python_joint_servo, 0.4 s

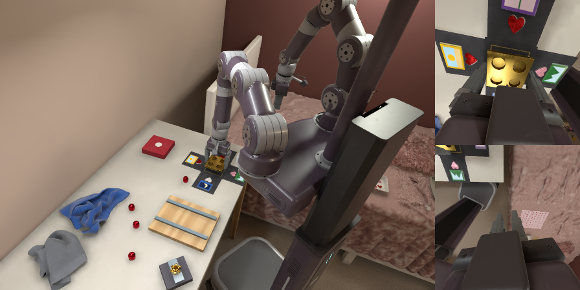R joints 10 5 35 115 0 25 -52, 346 -239 1035, 0 0 -100, 66 -75 0, 20. L joints -23 64 17 96 0 3 -39, 386 53 798, 0 0 -100, -87 -49 0, 84. Torso joints 808. Base. Camera -305 694 1676, 57 -52 -63, -62 -78 9
right.servo_j([0.174, 0.087, 0.607, 2.007, 0.003, 0.443, -0.903])
right.gripper.move(0.020)
left.servo_j([-0.395, 1.116, 0.303, 1.677, 0.008, 0.046, -0.673])
left.gripper.move(0.084)
torso.move(0.808)
base.move(0.000, 0.000, 0.000)

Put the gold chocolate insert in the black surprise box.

left.servo_j([-0.394, 1.154, 0.306, 1.645, 0.007, 0.037, -0.674])
left.gripper.move(0.082)
